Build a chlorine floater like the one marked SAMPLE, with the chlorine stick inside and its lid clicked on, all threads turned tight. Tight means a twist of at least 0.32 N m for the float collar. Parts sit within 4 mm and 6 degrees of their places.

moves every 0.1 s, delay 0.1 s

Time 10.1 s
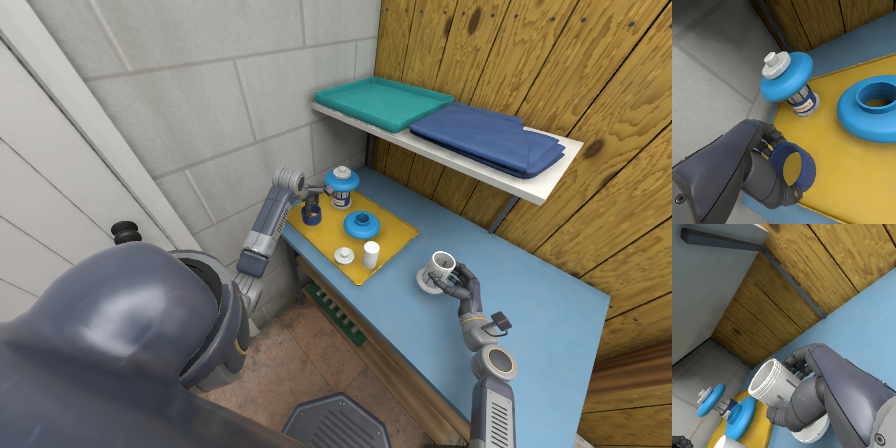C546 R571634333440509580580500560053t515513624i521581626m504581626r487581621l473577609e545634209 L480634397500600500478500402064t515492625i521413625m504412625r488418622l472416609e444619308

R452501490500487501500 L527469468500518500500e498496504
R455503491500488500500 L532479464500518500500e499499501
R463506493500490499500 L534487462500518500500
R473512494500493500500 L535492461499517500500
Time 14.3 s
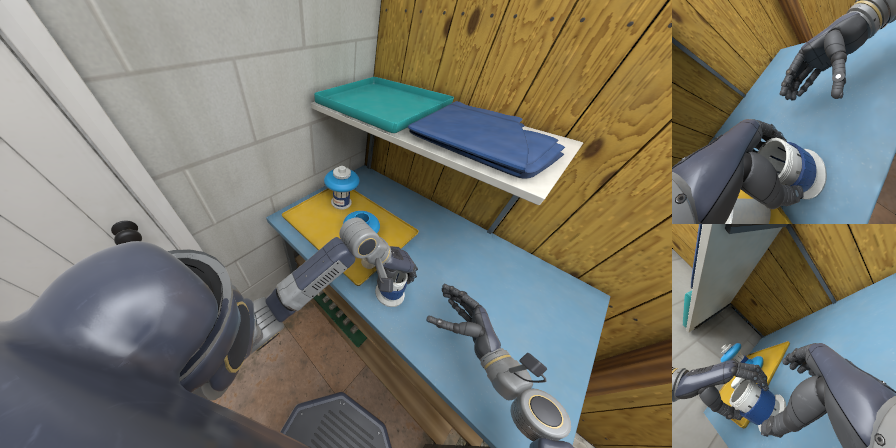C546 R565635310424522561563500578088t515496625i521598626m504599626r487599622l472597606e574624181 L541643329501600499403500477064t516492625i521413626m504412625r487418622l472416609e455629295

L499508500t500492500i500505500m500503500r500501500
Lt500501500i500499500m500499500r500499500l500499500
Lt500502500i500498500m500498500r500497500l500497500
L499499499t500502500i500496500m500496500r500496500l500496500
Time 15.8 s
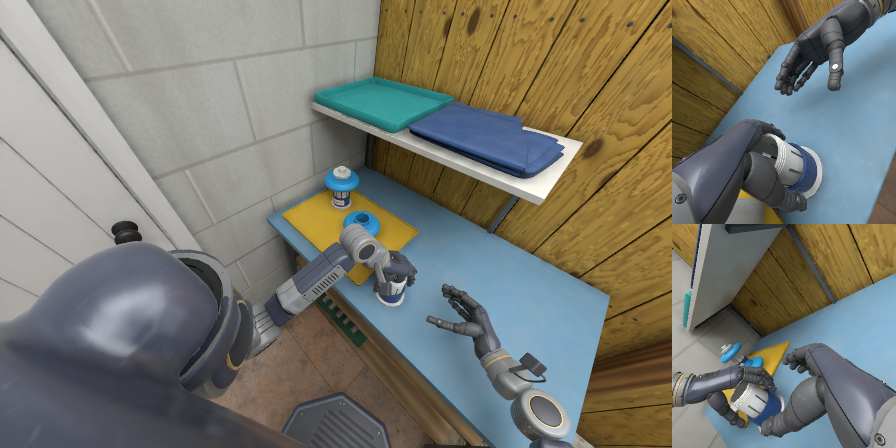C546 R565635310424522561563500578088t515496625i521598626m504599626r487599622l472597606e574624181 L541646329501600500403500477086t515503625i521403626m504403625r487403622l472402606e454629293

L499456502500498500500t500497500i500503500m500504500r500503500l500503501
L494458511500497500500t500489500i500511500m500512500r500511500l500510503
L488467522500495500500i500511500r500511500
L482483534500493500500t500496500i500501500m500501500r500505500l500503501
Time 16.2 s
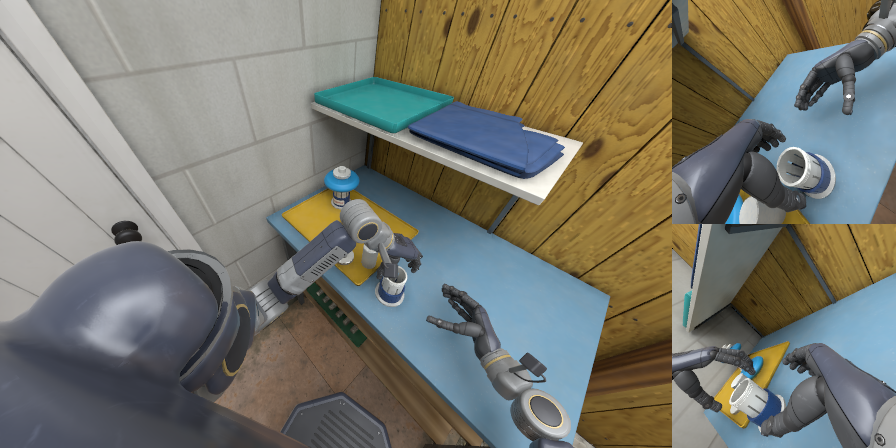C546 R565635310424522561563500578088t515496625i521598626m504599626r487599622l472597606e574624181 L540629330501600500403501475081t515501625i521405626m504405625r487404622l472405607e457623306

R498500501 L478498541500493501500t501480499i500509500m500504499r500502500l500501501e489492509
R492503506 L478506542500492501500t500499500i500501500m500501500e488495505
R485506511501499501500 L480508539500493500500t500485498i500509499m500507499
R480509514502499503500 L485510528501495500500t499508499i500498499m500500501
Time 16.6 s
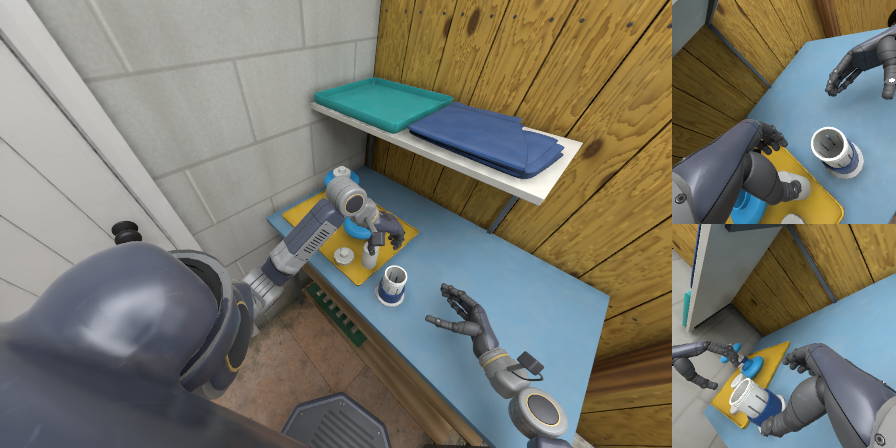C546 R565635310424522561563500578088t515496625i521598626m504599626r487599622l472597606e574625182 L533624345500600500406500466056t516485625i521416626m504414625r487413622l472411609e453620311

R479509516502500503500 L491512516501497500500t500506500i500498500m500499500
R482507513502500502500 L496510506
R487505509 L499505501
R492503505501500501500e496503507 L500501499t500501500
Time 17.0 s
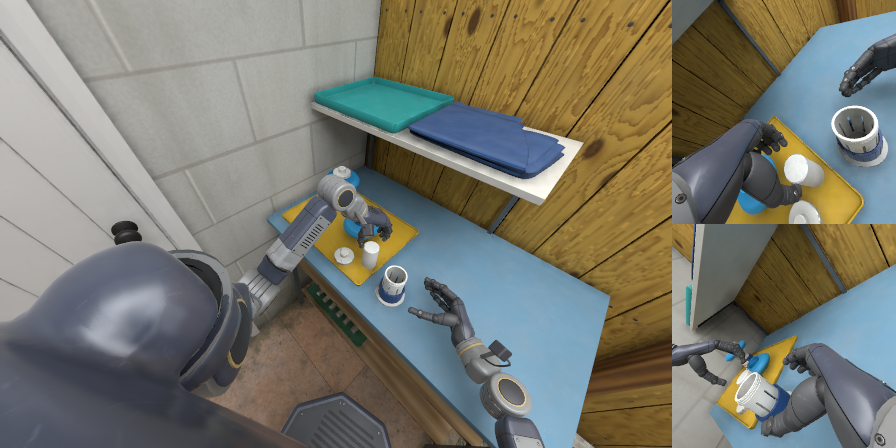C546 R556639317423517561562500578088t515496625i521598626m504599626r487599622l472597606e567629188 L528629356500600500409500460061t515490624i521415626m504415625r487414622l472412610e452620309

R496502502
hold
hold
hold
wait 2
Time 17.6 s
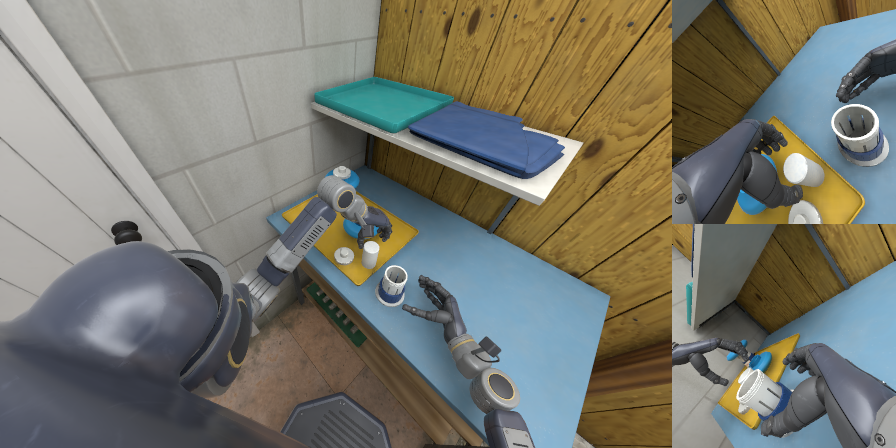C546 R554640319423516561562500578088t515496625i521598626m504599626r487599622l472597606e566630190 L528629356500600500409500460062t515491625i521415626m504415625r487414622l472412610e452620309

R500499499
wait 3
R492502506501500501500 L500509499
R483505513502501503500 L500518499499500500500t500496500i500503500m500504500r500504500l500503500
R479505516502501503500 L499520499t500488500i500511500m500512500r500512500l500511500
R480504515502500503500t500504500i500498500m500497500r500496500l500496502 L499516500i500511500m500512500r500512500
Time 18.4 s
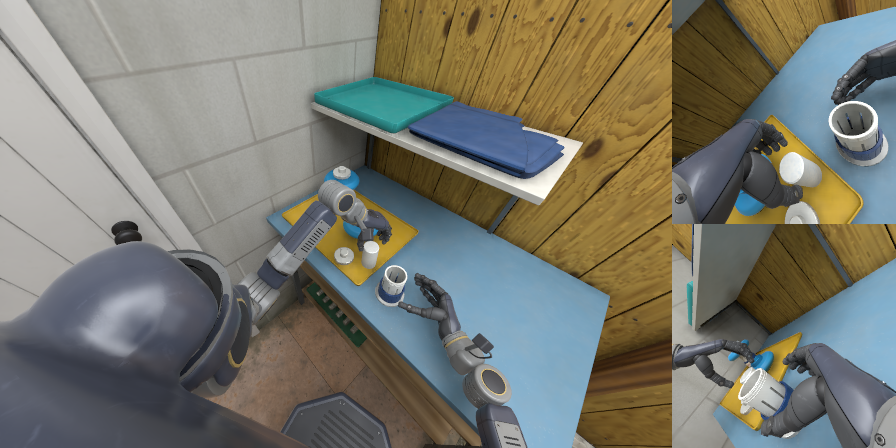C546 R550641322423514562562500578088t515496625i521598626m504599626r487599622l472597606e562632193 L528633356500600500408500460060t515491625i521416626m504415625r487415622l472413610e452622307

R482503512502500502500t500511500i500490500m500489500r500488500l500489503 L500509499t500489500i500511500m500511500r500511500l500509499
R485502510502500502500t500511500r500488500l500489503 Lt500492498i500503499m500500499r500502500l500502499
R492501505t500510499i500491499m500489499r500488500l500489501 Lt502474493i499511497m501504498
R497501501t500510500i500491500m500488500r500488500l500490500 Lt504459484i499519494m501509496l500499500
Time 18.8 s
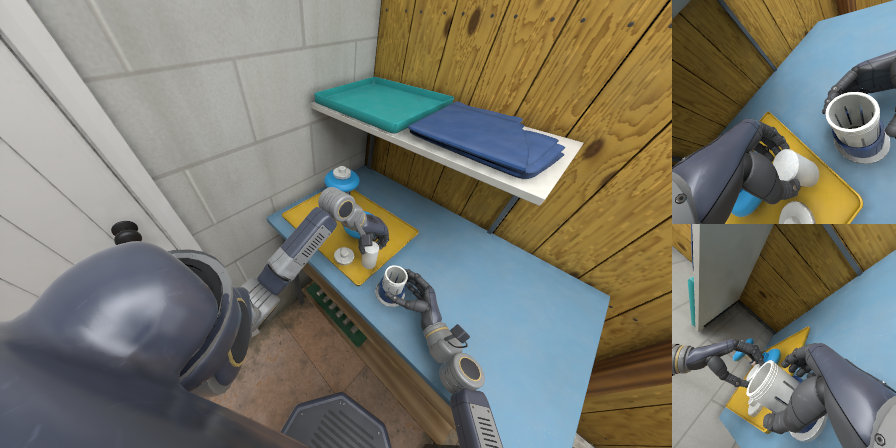C546 R543643328422509562562500578070t515505625i521590626m504590626r487588622l473587609e555634199 L528637356500600500409500460043t515483625i521425626m504424626r487428622l472425609e452623305

R500500499t500511500i500489500m500488500r500501500l500496500 Lt504460485i499522495m501512497
Rt500501500i500501500m500501500r501500500l500501500 Lt505459484i499527493m501517496r500503500l500503500
Rt500514499i500497499m500501499r500498500 Lr500505500l500504500
Rt502531494i500488498m501495498r500495500l500499500
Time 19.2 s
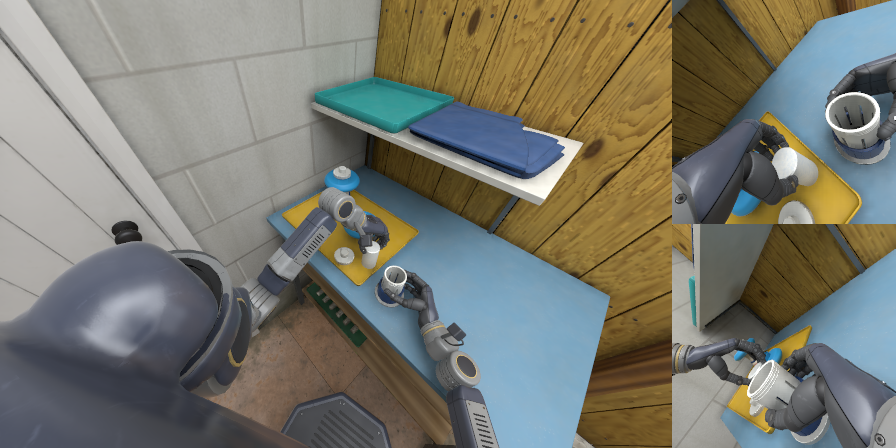C546 R542643329422509562562500578056t516509625i521580626m504580626r487585622l472580609e555634200 L528637356500600500409500460040t515478623i522423625m504422625r487426622l472424609e452623305

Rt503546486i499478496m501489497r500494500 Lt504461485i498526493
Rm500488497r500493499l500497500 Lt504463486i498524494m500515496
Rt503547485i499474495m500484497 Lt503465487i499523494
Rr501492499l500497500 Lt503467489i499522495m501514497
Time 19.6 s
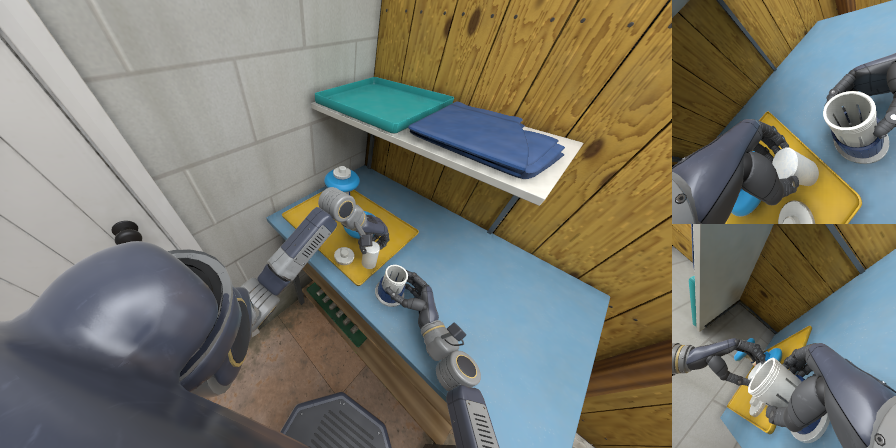C546 R542643329422509562562500578053t517514624i521581625m504582625r487586622l472581609e555634200 L528637356500600500409500460040t515479624i521424625m504423625r487431622l472428609e452623305

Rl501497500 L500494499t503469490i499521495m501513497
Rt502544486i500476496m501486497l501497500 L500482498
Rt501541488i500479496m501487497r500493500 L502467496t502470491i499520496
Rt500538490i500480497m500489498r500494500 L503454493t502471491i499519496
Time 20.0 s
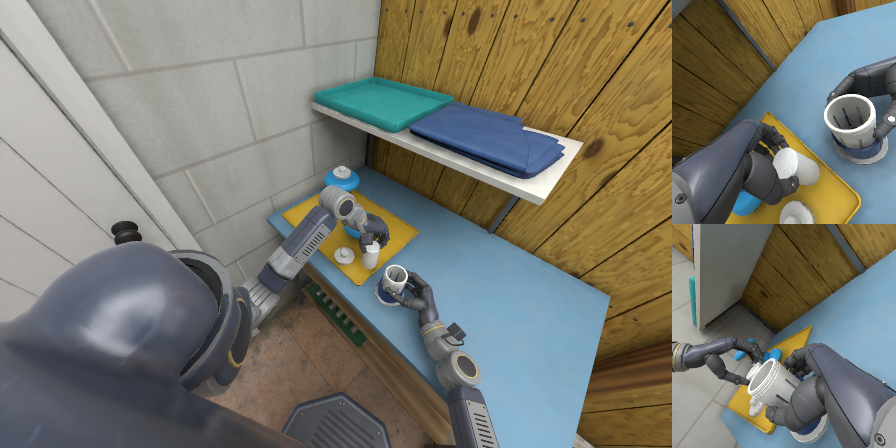C546 R542643329422509562562500578053t517513625i521580625m504580625r488585621l473580609e554634200 L528635356500600499408499460040t516479624i522424625m503423626r487431622l472428609e452622306

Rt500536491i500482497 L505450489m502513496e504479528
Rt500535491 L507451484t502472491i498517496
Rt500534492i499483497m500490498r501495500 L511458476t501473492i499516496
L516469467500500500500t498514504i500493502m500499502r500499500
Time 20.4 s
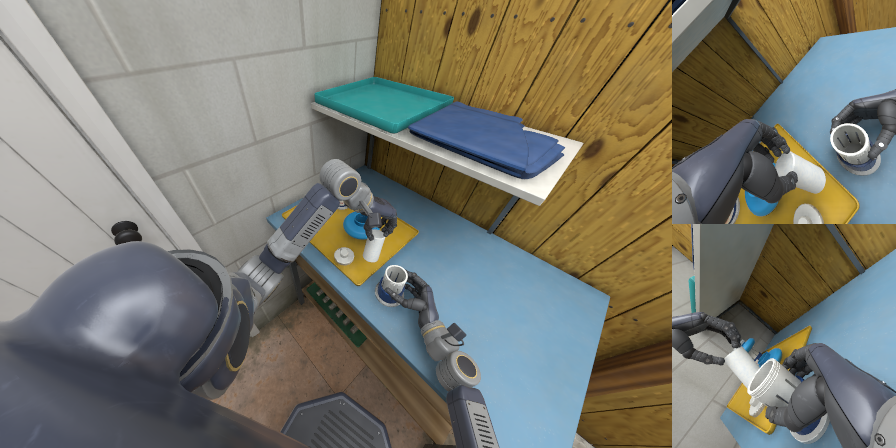C546 R542643329422509562562500578053t516512625i521580625m504581625r487585622l473580609e555634200 L530615351500600500409500460013t517462620i521437623m504431623r487431622l472428609e454615317

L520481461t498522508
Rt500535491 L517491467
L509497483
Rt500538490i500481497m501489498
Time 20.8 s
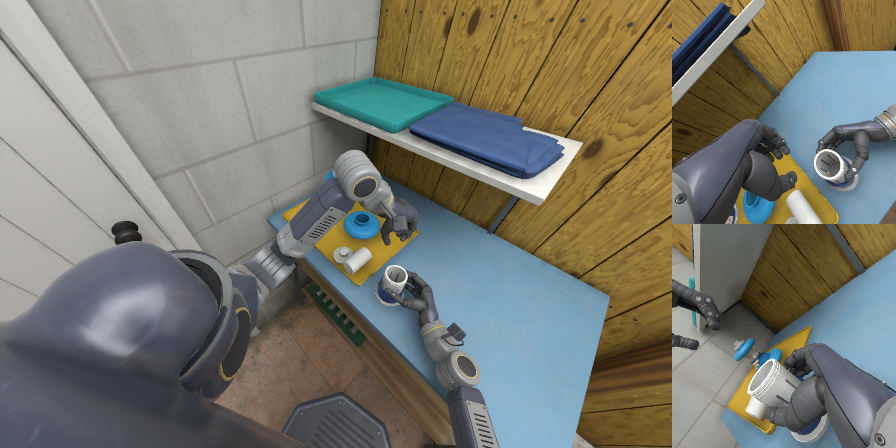C546 R542643329422509562562500578053t516512625i521580625m504581625r488585622l473580609e554634200 L537606337500600500409500460029t515474624i521431625m504431625r487430622l472428609e461611321

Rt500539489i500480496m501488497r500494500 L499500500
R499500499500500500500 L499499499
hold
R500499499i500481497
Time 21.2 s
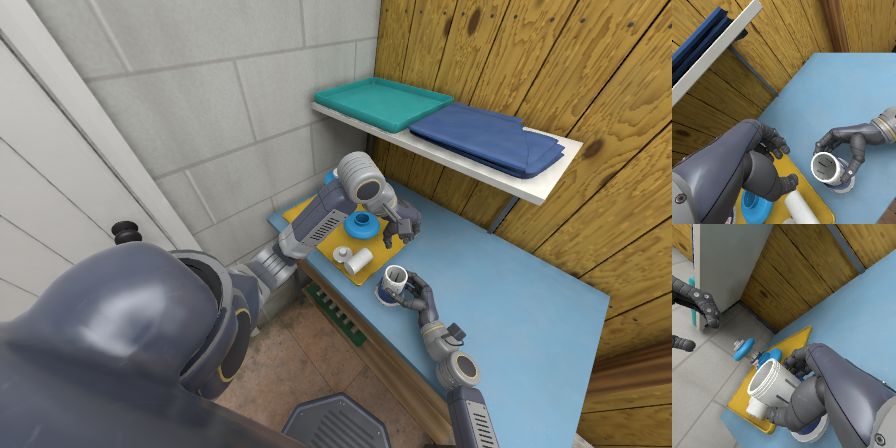C546 R542643329422509562562500578053t516512624i521580625m504581625r488585622l473580609e555634200 L538605336500600500409500460031t515476625i521430625m504430625r487430622l472428609e462611321

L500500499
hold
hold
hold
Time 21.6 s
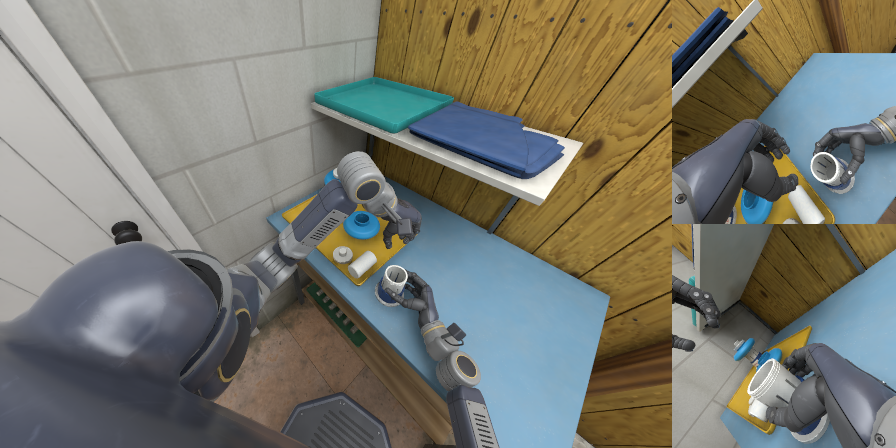C546 R542643329422509562562500578053t516512624i521580625m504580625r488585622l473580609e554634200 L538605336500600500409500460031t515476625i521430625m504430625r487430622l472428609e462611321

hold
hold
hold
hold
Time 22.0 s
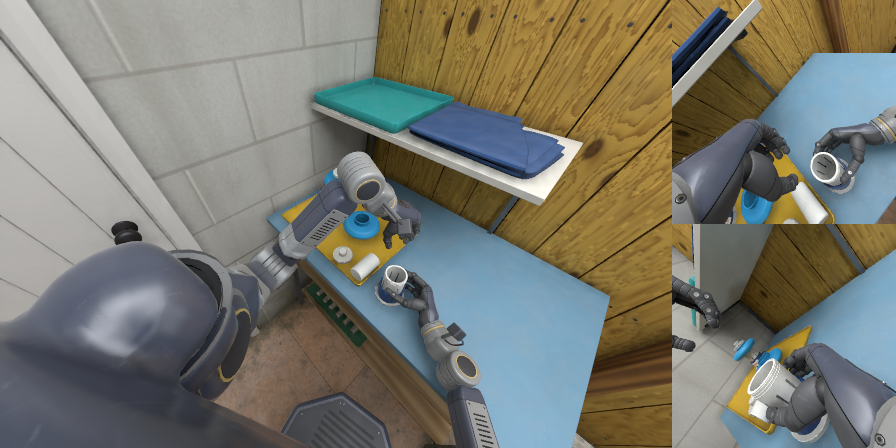C546 R542643329422509562562500578053t516512624i521580625m504580625r487585622l473580609e554634200 L538605336500600500409500460031t515476625i521430625m504430625r487430622l472428609e462611321

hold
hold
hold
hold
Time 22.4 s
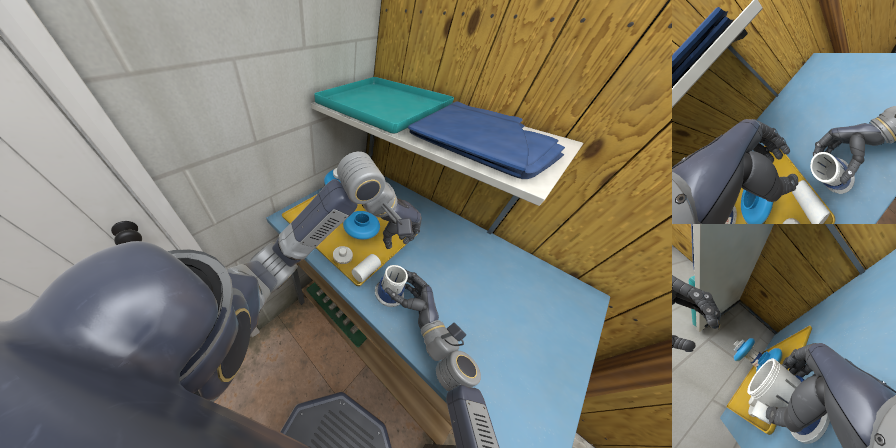C546 R542643329422509562562500578053t516512624i521580625m504580625r487585622l473580609e554634200 L538605336500600500409500460031t515476625i521430625m504430625r487430622l472428609e462611321

L498506504498508500500t500505500i500495501m500495500r500495500l500495500
L496515509496518501500t500513500i500487501m500487500r500487500l500487500
L493522514493526501500t500519500i500482500m500481500r500482500l501484500
L492526517492532501500m500486500
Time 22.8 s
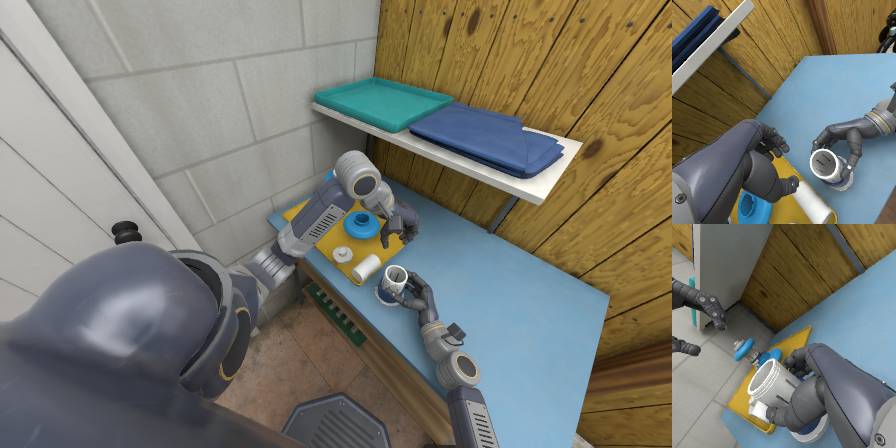C546 R542643329422509562562500578053t516512624i521580625m504581625r487585622l473580609e554634200 L537607338499600498405499467036t515479625i521427626m504427625r487427622l472425609e460612320

L492528518492534501500
L492529518492535502500l500498500
L493528518491535502500i500499500l500498499
L493528517491535501500
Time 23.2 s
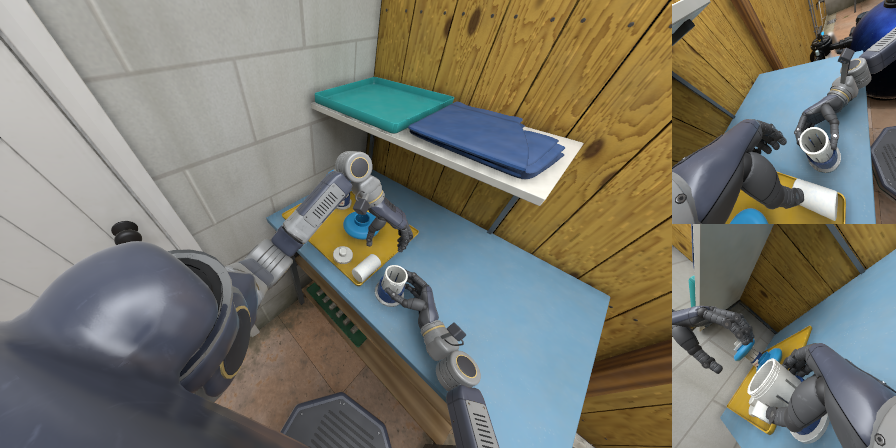C546 R542643329422509562562500578053t516512624i521580625m504581625r487585622l473580609e554634200 L534619345493599487401495515069t515495625i521411625m504411625r487411622l473410609e460608323

L494526514492533501500
L495523511494529501500l499497499
L496520508496520501500
L497518505498510501500
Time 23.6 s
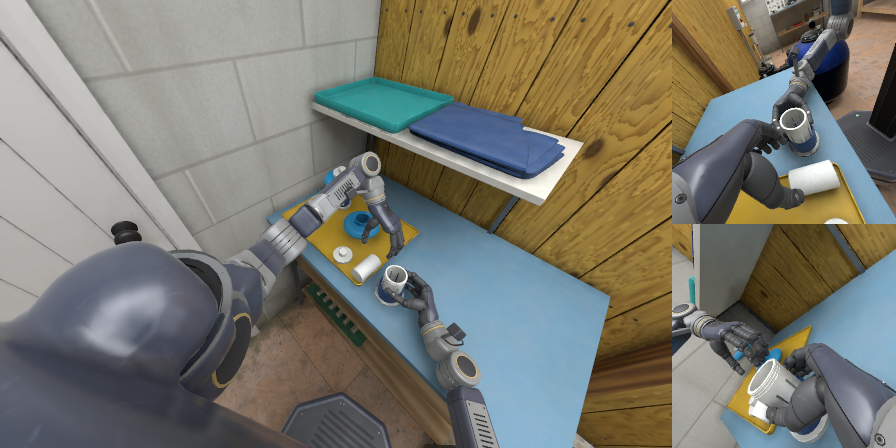C546 R542643329422509562562500578053t516512624i521580625m504581625r487585622l473580609e554634200 L530632352482596480424499565070t515496625i521411625m504411625r487411622l474412609e470598330

L498513502500504500500
L499507500
hold
hold
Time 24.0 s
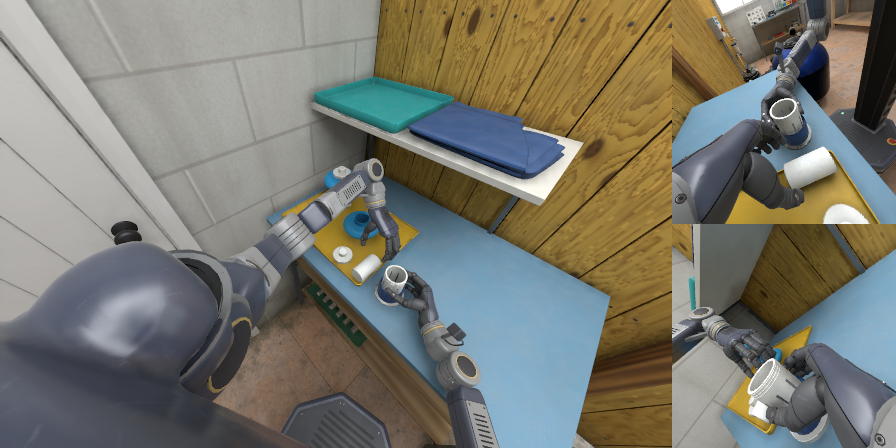C546 R542643329422509562562500578053t516512624i521580625m504581625r487585622l473580609e554634200 L530638354479596480431500572070t515496625i521411625m504411625r487411622l473411609e473596331

hold
hold
L500509497500502500500
L500518496500504500500
Rt500538490i499481497m500489498r502494499 L500522497
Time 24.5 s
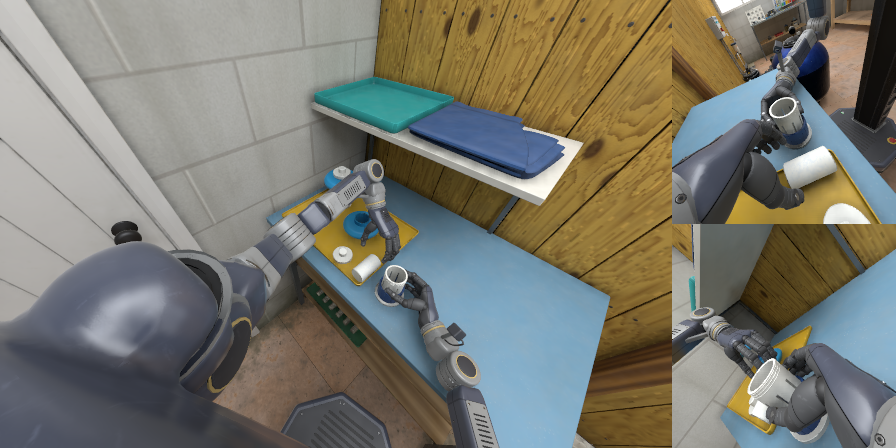C546 R542643329422509562562500578053t516512624i521580625m504581625r487585622l473580609e554634200 L530640354479596480432500573070t515496625i521411625m504411625r487411622l473411609e474596330

L500521498500501500500
L499520499
L499516499
L500509498
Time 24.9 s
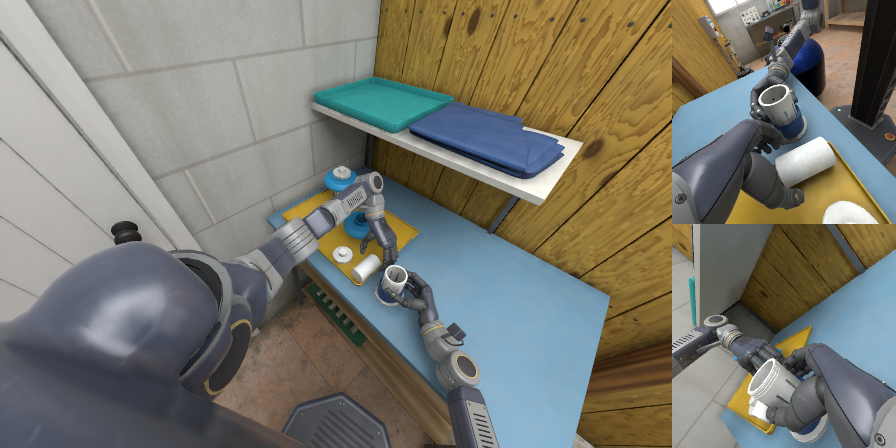C546 R542643329422509562562500578053t516512624i521580625m504581625r489585621l473580609e554634200 L530648353478596480434500575070t515496625i521411625m504411625r487411622l473411609e476598329

hold
hold
Lt500497500i500504500m500504500r500503500l500503500
Lt500489500i500512500m500512500r500511500l500510500
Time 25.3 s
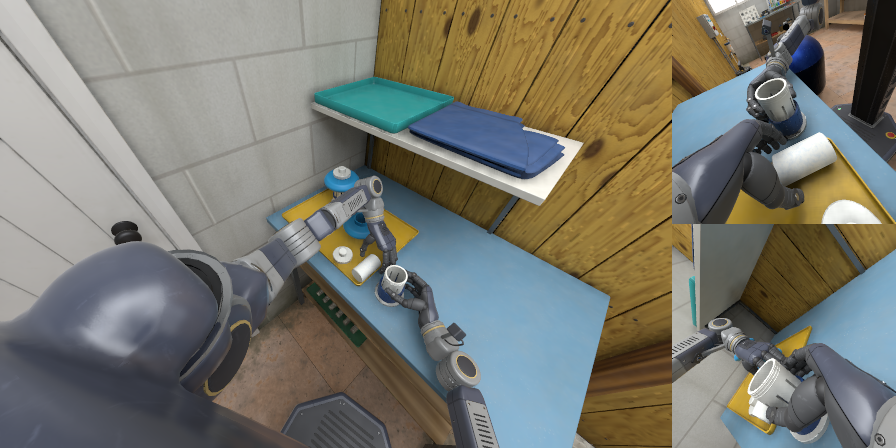C546 R542643329422509562562500578053t516512624i521580625m504581625r489585621l473580609e554634200 L530652353478596480434500575070t515496625i521411625m504411625r487411622l473411609e476598329

Lt500489500i500512500m500512500r500511500
Lt500490500i500512500m500512500r500512500l499506499
Lt500490500i500505500m500505500r500505500l499507499
Lt500495500i500499500r500506500l500504500
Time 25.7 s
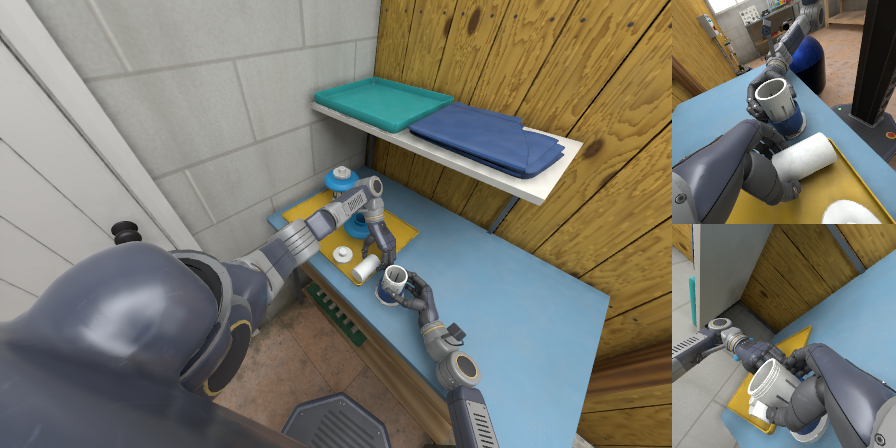C546 R542643329422509562562500578053t516512624i521580625m504581625r489585621l473580609e554634200 L530652353478596480434500575047t515485625i521423625m504424625r487423622l473421609e476598329

Lt501485497i500508498m500504498r500504499l500504500
Lt502469491i500518496m500509497
Lt504457484i499526493m500514496
Lm500514496
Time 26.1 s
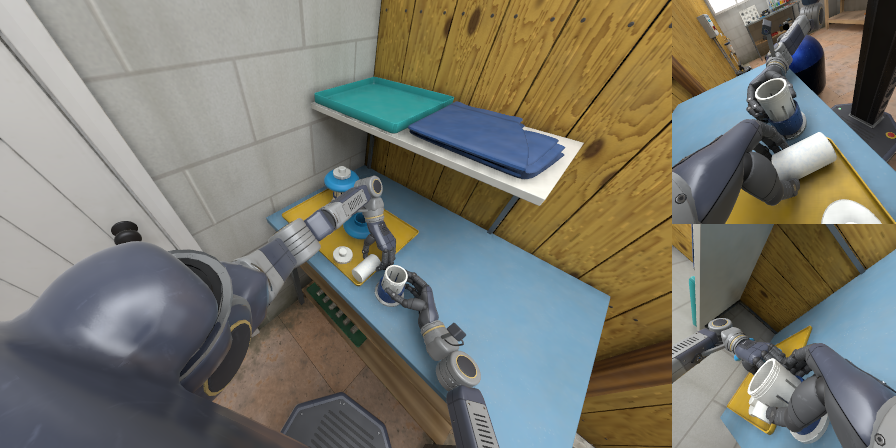C546 R542643329422509562562500578053t516512624i521580625m504581625r489585621l473580609e554634200 L530652353478596480433500575042t515481624i521424625m504424625r487429621l472427609e476598329

Lt505457483i499528492m500518495r500504500l500504500
L500499499
Lt505460485i500527493
L500497498t504464488i500525494m501516496
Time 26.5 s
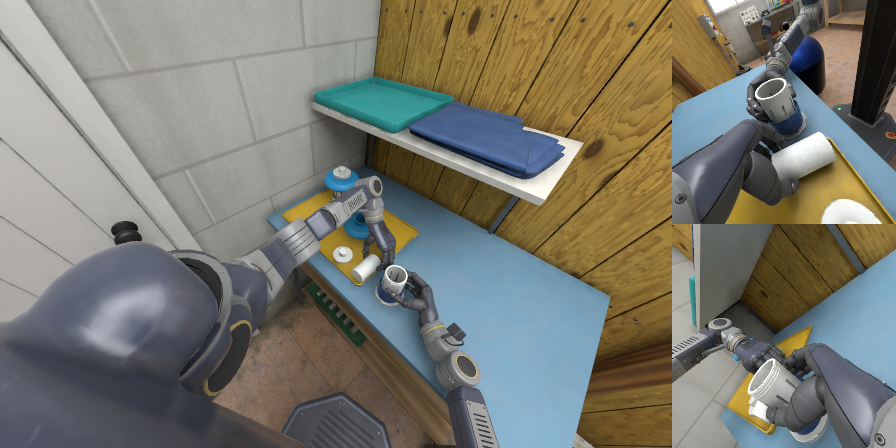C546 R542643329422509562562500578053t516512624i521580625m504581625r489585621l473580609e554634200 L530652353478596480434500575042t515481624i520424625m503424625r487432621l472430609e476598329

Ri500481497r499494500 L499486497503500497500t503467489i500523494m501515496e488502501
L498474497507500493500t503469491i500520496m501513497e476508499
L496470495512501486500t502472492i500519496e467516494
L494470493516502481500t502475493i499518496m500512497
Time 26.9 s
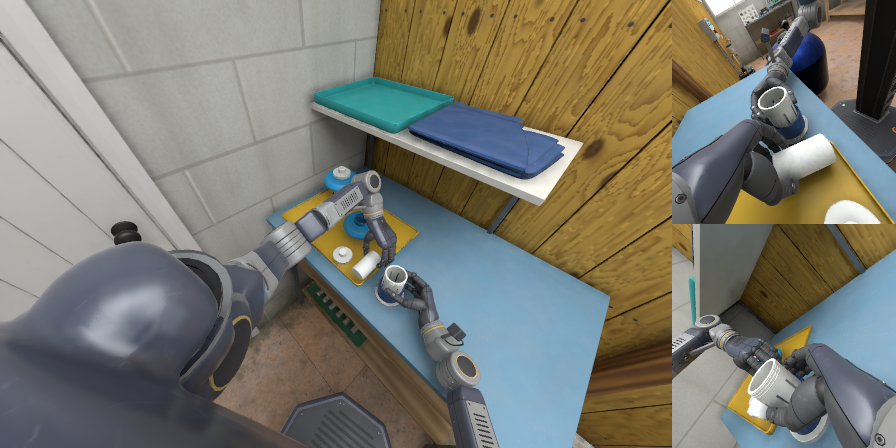C546 R542643329422509562562500578053t516512624i521580625m504581625r488585621l473580609e554634200 L529647353483597485434500575042t515481624i521425625m504425626r487433621l472431609e470600328

L494470492519502477500t502476494i499517496m500511497
L494470491520503475500t502476494
L494471490521503474500t502473493i500518496m501511497
L494472490522503474500t502470492i500519496m501512497
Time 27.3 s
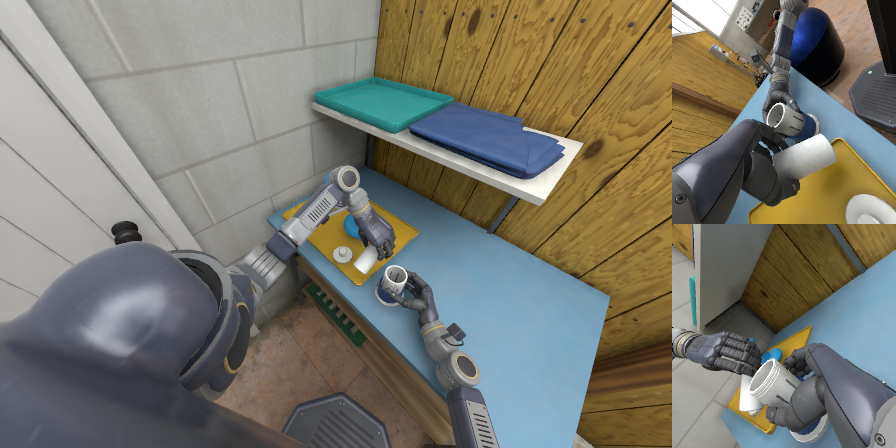C546 R542643329422509562562500578053t516512624i521580625m504581625r488585621l473580609e555634200 L528633351521596516437501577042t515482624i521425626m504425625r487433621l472431609e455612320

L495471490522503474500t502467491i499521495
L495470489521504474500t502467490i499521495m500513497
L496469488520504474500
L498469486519504474500
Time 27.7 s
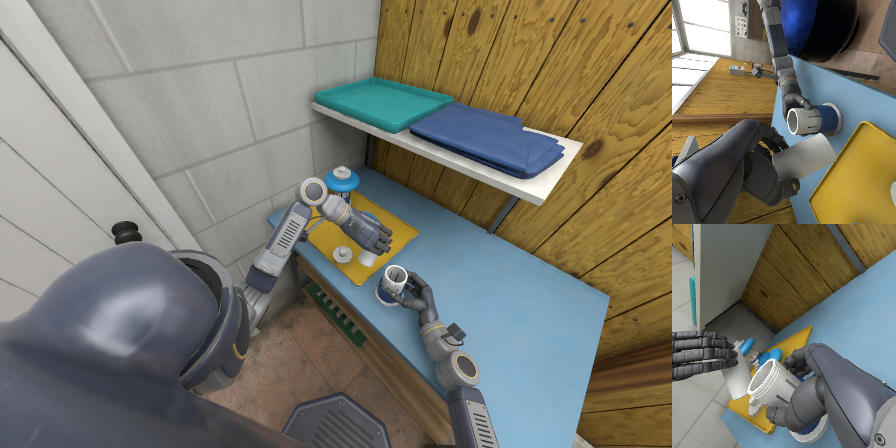C546 R542643329422509562562500578053t516512624i521580625m504581625r488585621l473580609e554634200 L527621348553575540440500580042t515482624i521425626m504425626r487433621l472431609e448623303

L505475481517504477500
L511484477513504481500t502469491i499520495
L518494473509504487500
L522501471506503492500t502470492i500519495m500512496
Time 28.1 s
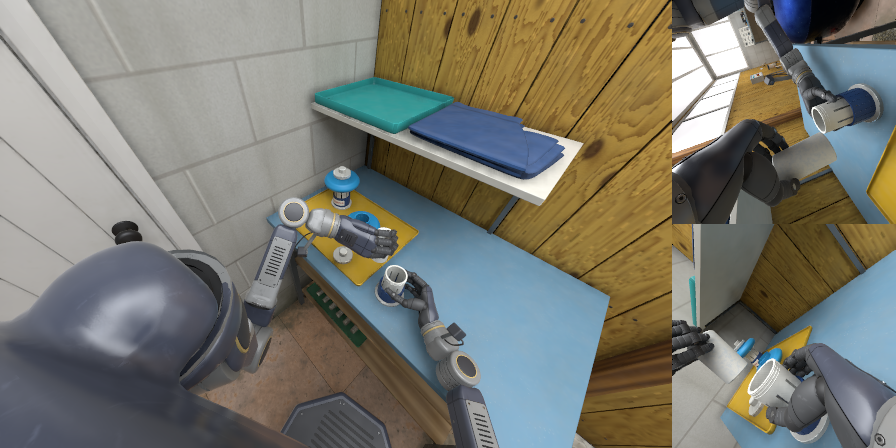C546 R542643329422509562562500578053t516512624i521580625m504581625r488585621l473580609e554634200 L531609340577538551445500583042t516482624i521425626m504425626r487433621l472431609e451631286

L521504473503502495500
L516505478502501497500
L510504485501501498500
L506501491501501499500
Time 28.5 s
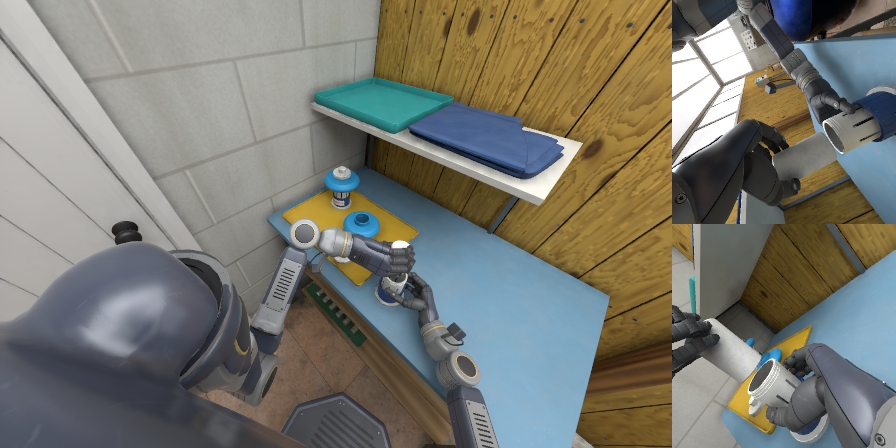C546 R542643329422509562562500578053t516512624i521580625m504581625r488585621l473580609e554634200 L538611331580531551447500585042t516482624i521425625m504426626r487433621l472431609e456634273

hold
hold
hold
L499506498
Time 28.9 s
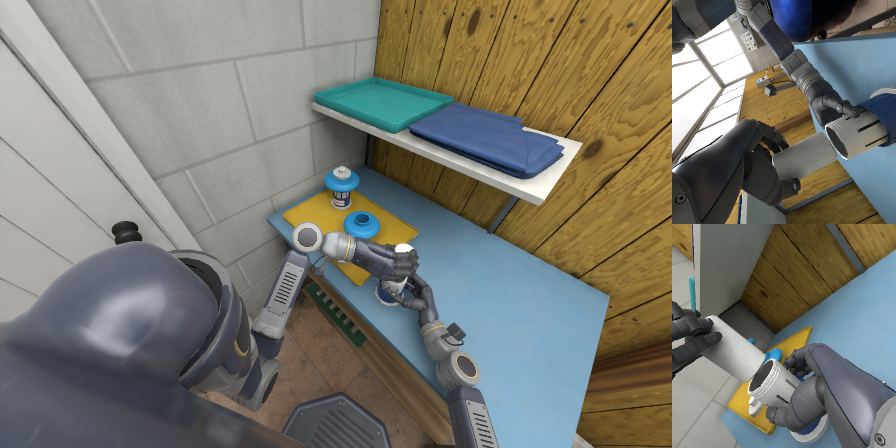C546 R542643329422509562562500578053t516512624i521580625m504581625r488585621l473580609e554634200 L540611329581530550447499585042t516482624i521425625m504426626r487433621l472431609e456634271

L499513497t500469492
L499517497
L499519498
L500525498
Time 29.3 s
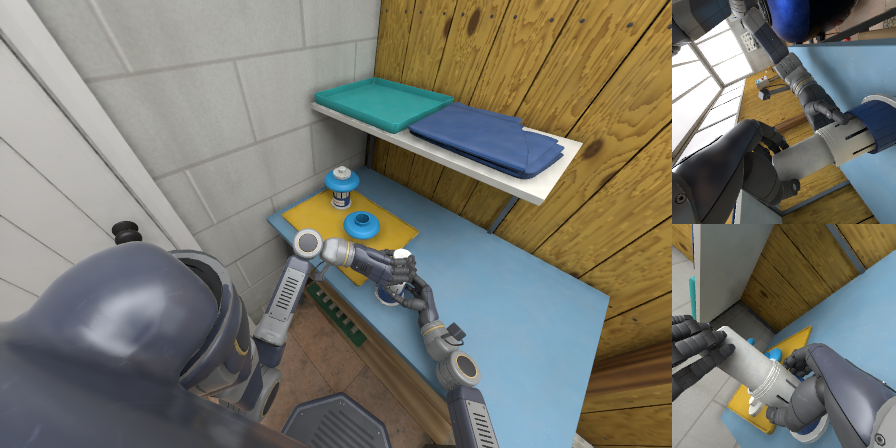C546 R542643329422509562562500578053t516512624i521580625m504581625r488585621l473580609e554634200 L540617329581530550447500585042t516483624i521426625m504426626r487433621l472431609e458634267

L500527498
L500523497
L500517498t501476495i499514498m501509498
L500509499t500492499i500505499m500503499
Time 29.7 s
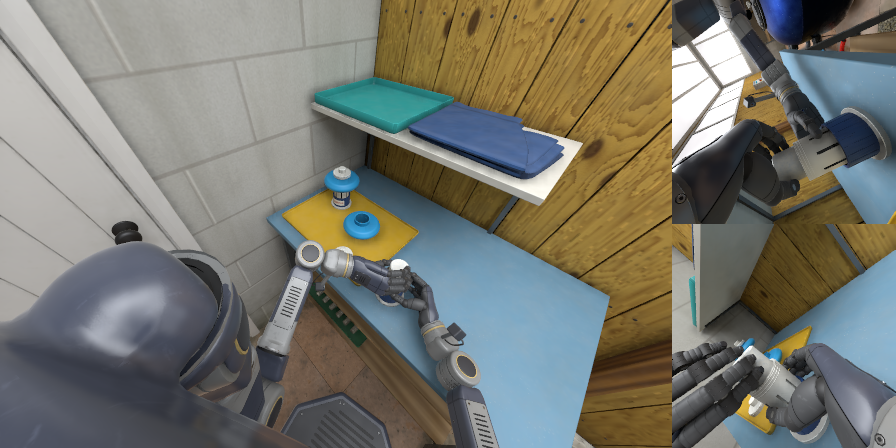C546 R542643329422509562562500578053t516512624i521580625m504581625r488585621l473580609e554634200 L540628328581529550447499585042t515483624i522426625m504426626r487433621l472431609e460634260

L499501499t501501500i500499500m500499500r500499500l500499500
Lt500502500i500498500m499498500r500497500l500497500
Lt500502500i500496500m500497500r500496500l500496500
Lt500504500i500496500m500496500r500494500l500494500
